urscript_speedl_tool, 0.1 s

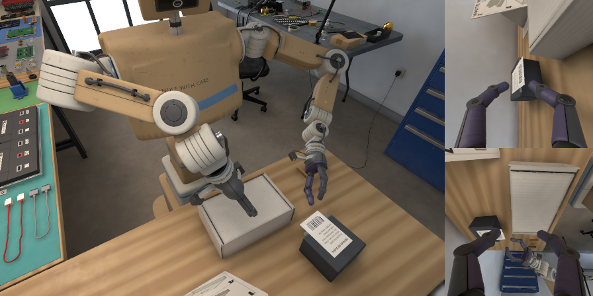R 37 512 352, 35 92 18, -46 0 89, 64, tips 0 -40 146, 0 40 147. L 254 620 428, -19 25 -95, -20 94 28, 34, tips 0 25 146, 0 -25 147. Base. Camera 717, -2 69 72, 100 3 0

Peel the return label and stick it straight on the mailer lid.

speedl(in_tool([0.000, 0.000, 0.000, 0.00, 0.00, 0.00]), a=5) # right
rq_move(173) # right
set_thumb([0.000, 0.000, 0.000]) # right
set_index([0.000, 0.000, 0.000]) # right
speedl(in_tool([0.004, 0.011, 0.044, 0.00, 0.00, 0.00]), a=5) # left
rq_move(204) # left
set_thumb([0.000, 0.000, 0.000]) # left
set_index([0.000, 0.000, 0.000]) # left
set_base([0.000, 0.000, 0.00])
